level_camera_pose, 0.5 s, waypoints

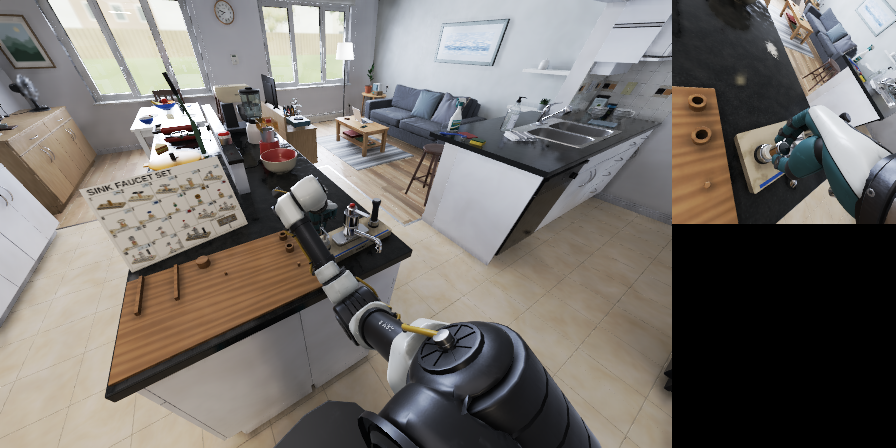R -53 486 588, 0 100 -1, 25 0 97, 16, tips 15 28 124, 23 59 125, 6 60 125, -10 42 56, -22 42 51. Base. Head -42 38. Camera 624, 0 63 78, 100 0 0
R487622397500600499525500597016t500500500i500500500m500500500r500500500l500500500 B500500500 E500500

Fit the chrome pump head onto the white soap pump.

R490623399500600500524500597002t501513496i499493497m500496499l501499501
